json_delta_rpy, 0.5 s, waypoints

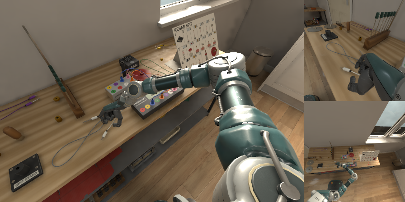R 504 -47 41, -34 38 -86, 75 66 -1, 15, tips 18 26 106, 17 68 108, 6 43 74, -10 40 66, -21 39 59. Base. Camera 121 -43 597, 56 -33 -76, -51 -86 0

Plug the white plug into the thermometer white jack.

{"arm": {"position": {"x": -0.3, "y": -0.4, "z": -9.9}, "rotation": {"roll": -0.1, "pitch": -0.1, "yaw": 0.4}, "grip": 0.17, "thumb": {"thumb_x": 0.0, "thumb_y": -0.1, "thumb_z": 0.0}, "index": {"index_x": 0.0, "index_y": -0.1, "index_z": 0.0}, "middle": {"middle_x": 0.0, "middle_y": 0.1, "middle_z": -0.2}, "ring": {"ring_x": -0.1, "ring_y": 0.2, "ring_z": -0.7}, "little": {"little_x": 0.3, "little_y": 0.0, "little_z": 0.0}}, "base": {"forward": 0.1, "left": 0.0, "turn_left": 0.0}}
